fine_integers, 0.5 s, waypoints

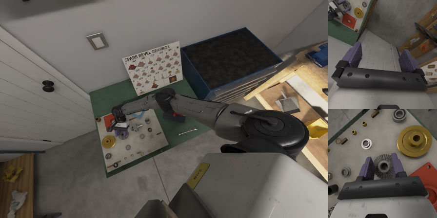R 489 65 878, -44 60 -67, 81 59 0, 44. L 486 395 1433, 0 0 -100, 0 100 0, 94. Base. Head -47 68. Camera 198 -42 1627, 25 -28 -93, -74 -68 0
48877,6545,87800,-10637,-20980,-4776,4359,48645,39487,143257,-6,31414,4,9400,0,0,0,-8288,11875

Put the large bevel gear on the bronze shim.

48851,6541,87046,-10650,-20994,-4775,2359,48626,39467,143264,-6,31412,2,9400,-6,-3,1,-8280,11874
